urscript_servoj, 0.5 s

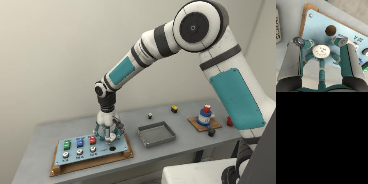R joints -46 30 102 0 47 -21, 434 385 69, 0 0 -100, 39 92 0, 63, tips 0 -39 147, 38 -12 147, 23 32 147, -23 32 147, -38 -12 147. Torso joints 665. Base. Camera -136 349 590, 88 -15 -46, -15 -99 2
servoj([-0.7973, 0.5273, 1.7882, 0.0024, 0.8284, -0.3720])
rq_move(153)
set_thumb([0.000, -0.039, 0.147])
set_index([0.038, -0.012, 0.147])
set_middle([0.023, 0.032, 0.147])
set_ring([-0.023, 0.032, 0.147])
set_little([-0.038, -0.012, 0.147])
set_torso([0.665])
set_base([0.000, 0.000, 0.0000])

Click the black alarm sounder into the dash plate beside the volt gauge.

servoj([-0.7127, 0.2330, 2.1171, -0.0104, 0.5557, -0.4475])
rq_move(209)
set_thumb([0.000, -0.021, 0.142])
set_index([0.017, -0.006, 0.140])
set_middle([0.010, 0.013, 0.140])
set_ring([-0.009, 0.014, 0.140])
set_little([-0.016, -0.005, 0.140])
set_base([0.000, 0.000, -0.0005])
